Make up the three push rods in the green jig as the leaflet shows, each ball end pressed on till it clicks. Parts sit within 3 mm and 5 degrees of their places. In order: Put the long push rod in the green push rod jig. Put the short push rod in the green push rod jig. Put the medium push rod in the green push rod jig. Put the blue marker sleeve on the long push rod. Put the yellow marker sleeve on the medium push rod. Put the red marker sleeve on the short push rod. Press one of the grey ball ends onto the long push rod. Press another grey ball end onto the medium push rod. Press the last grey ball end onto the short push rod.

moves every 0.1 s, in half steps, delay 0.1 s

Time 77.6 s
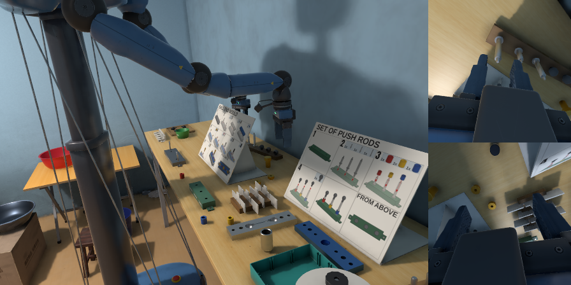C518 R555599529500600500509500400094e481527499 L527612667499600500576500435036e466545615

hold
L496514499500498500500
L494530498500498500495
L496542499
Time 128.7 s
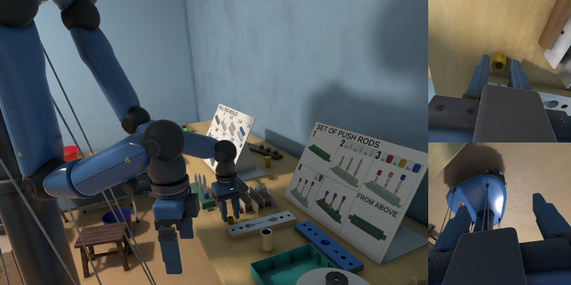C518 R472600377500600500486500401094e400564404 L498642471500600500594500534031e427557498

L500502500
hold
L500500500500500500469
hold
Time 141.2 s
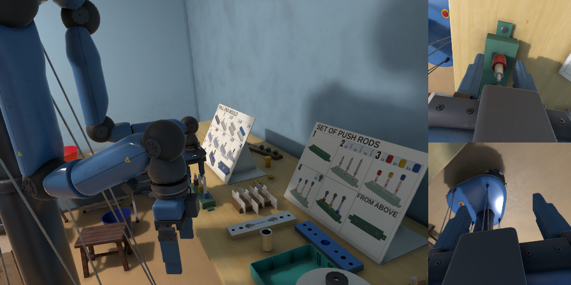C518 R472600377500600500486500401094e400564404 L466632537500600500594500534045e392564508

L498422499500502500500
L500410500
L506402499500504500500
L526408495500512500500
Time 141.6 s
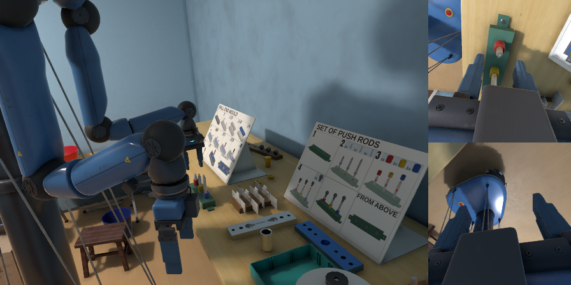C518 R472600377500600500486500401094e400564404 L466617536501600500594499533045e391564508

L549424493499520502500
L576450488499528502500
L594476485499534502500
L602492483500536500500
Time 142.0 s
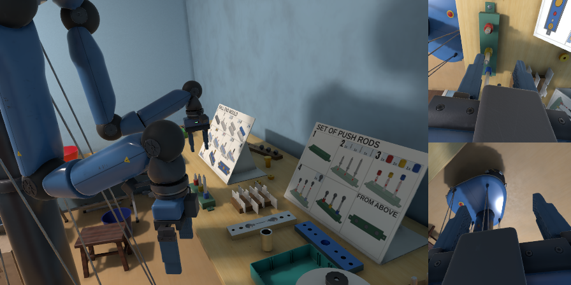C518 R472599377500600500486500401094e400564404 L477600535501600500598499519045e403563512

L602496483500536500500
L595498483500536500500
L587498485501532498500
L563498490501524498500
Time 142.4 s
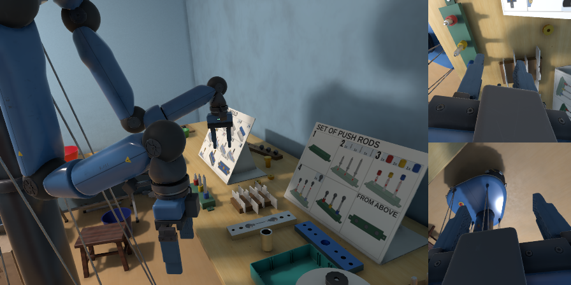C518 R472600377500600500486500401094e400564404 L499599532499600500600501491045e423559516

L541498495498514499500
L520500498498506499500
L506500499
L498500499
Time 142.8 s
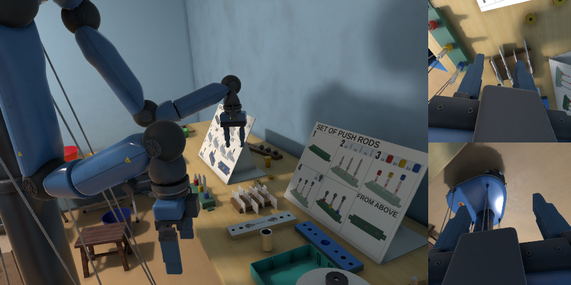C518 R472600377500600500486500401094e400564404 L510599530500600500598500479045e432556516

hold
B500501499
B502507493
B505518482
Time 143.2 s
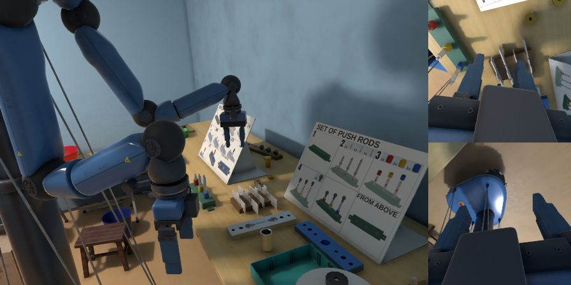C518 R472600377500600500486500401094e400564404 L509599530500600500598500479045e432556516

B509530470
B513540459
B516549450
B518555444
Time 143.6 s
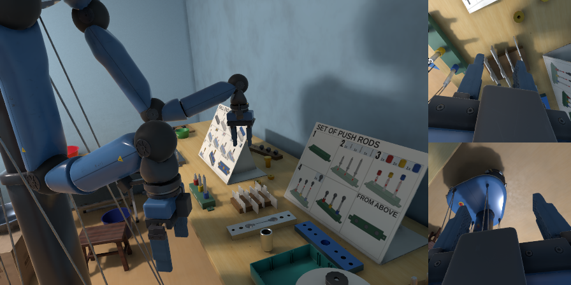C518 R467600380500600500478500403094e399564415 L518599530500600500596500470045e440556524

B520558440
B520558439
B519555441
B517550446
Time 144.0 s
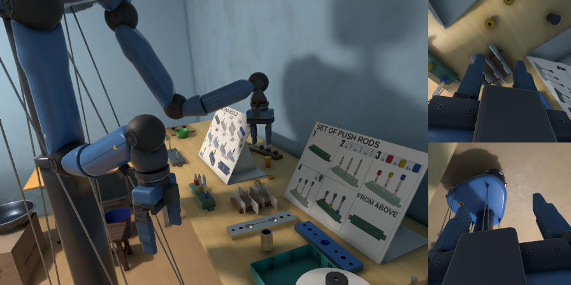C518 R460599393500600500461500408094e399564438 L537599531500600500589500454045e459556538

B514543455
B511534465
B507522477
B503510489
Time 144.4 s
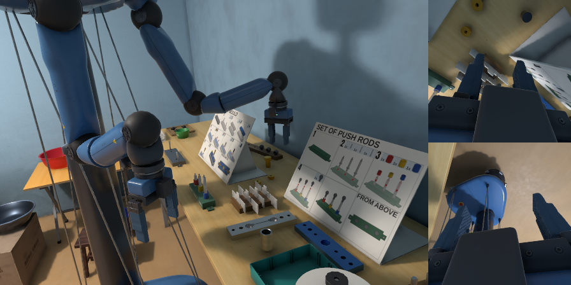C518 R457599402499600500448499415094e401564455 L552600528500600500581500442045e476556545

hold
hold
hold
hold
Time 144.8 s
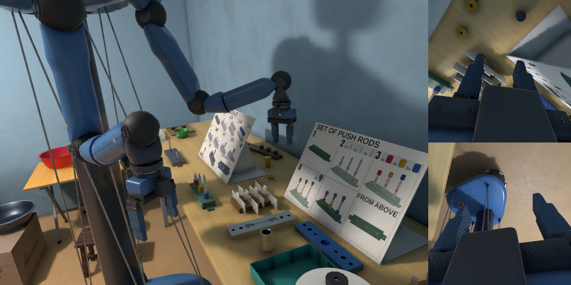C518 R455600402500600500446500416094e402564457 L554599526500600500580500440045e478556546

hold
hold
hold
hold
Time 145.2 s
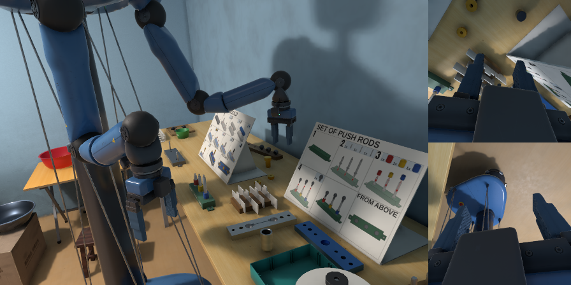C518 R456599403500600500446500416094e402564457 L554599527500600500580500440045e478556546

hold
L498498518500512500500
L499500542500526500500
L498500568500542500500
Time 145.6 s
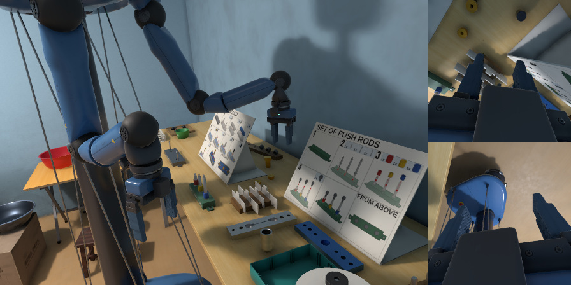C518 R455600402500600500446500416094e402564457 L554599528500600500578500437045e477556547

L497500588500556500500
L494500598500562500500
L494498600500566500500
L494498600502566500500
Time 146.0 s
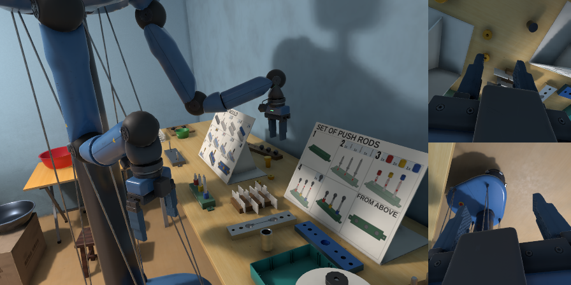C518 R456600403500600500446500416094e402564457 L553599546500600499548499412045e475558553

L496500600502566500500
L496500602502568500500
L495500604502568500500
L496500602500566500500
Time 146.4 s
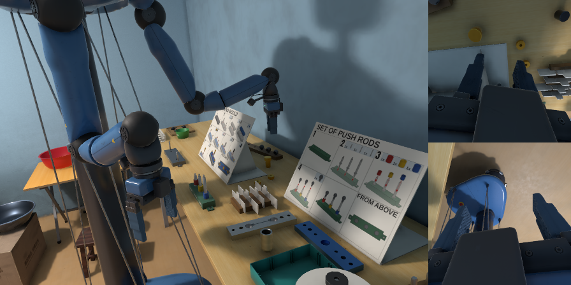C518 R455600402500600500446500416094e402564457 L551599571500600500491500400045e474558561

L496500602500566500500
L496498602502566500500
L496498600502566500500
L496502600502566500500
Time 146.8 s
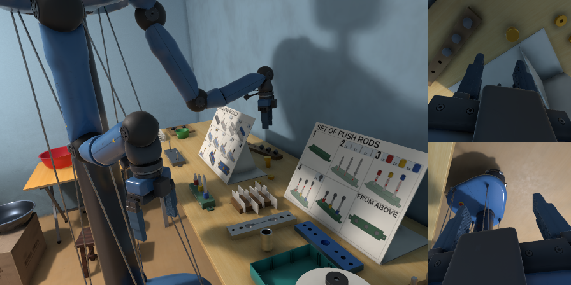C518 R456600403500600500446500416094e402564457 L550599591500600499449499414045e475557567

L496506598502566498500
L494516594500562498500
L495530586500556500500
L497544574502548500500
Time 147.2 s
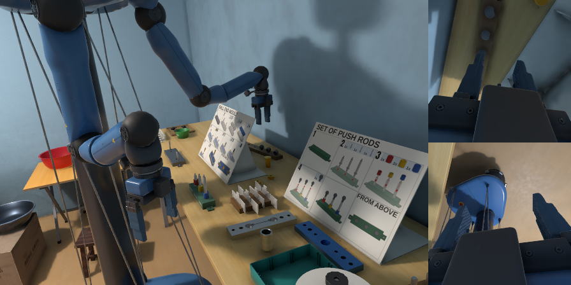C518 R456600403500600500446500416094e402564457 L548602616500600499412500453045e479553578

L499558560502540500500
L499566542502530500500
L499570528502520498500
L498572514500510498500
